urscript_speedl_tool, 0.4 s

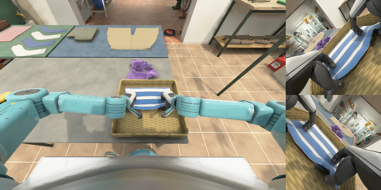R 128 492 268, -1 100 6, -17 -6 98, 51, tips 15 14 125, 21 79 125, 4 79 125. L -60 492 265, 1 100 6, -17 6 -98, 50, tips 15 -14 124, 21 -79 125, 4 -79 125. Base. Head 0 56. Camera 1331, 0 83 56, 100 0 0

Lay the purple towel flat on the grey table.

speedl(in_tool([0.001, -0.003, -0.001, 0.05, 0.01, 0.00]), a=5) # right
rq_move(120) # right
set_thumb([0.000, 0.000, 0.000]) # right
set_index([0.000, 0.000, 0.000]) # right
set_middle([0.000, 0.000, 0.000]) # right
speedl(in_tool([-0.001, 0.005, -0.003, -0.03, -0.01, 0.00]), a=5) # left
rq_move(123) # left
set_thumb([0.000, 0.000, 0.000]) # left
set_index([0.000, 0.000, 0.000]) # left
set_middle([0.000, 0.000, 0.000]) # left
set_base([0.000, 0.000, 0.000])
set_head([0.00, 0.00])
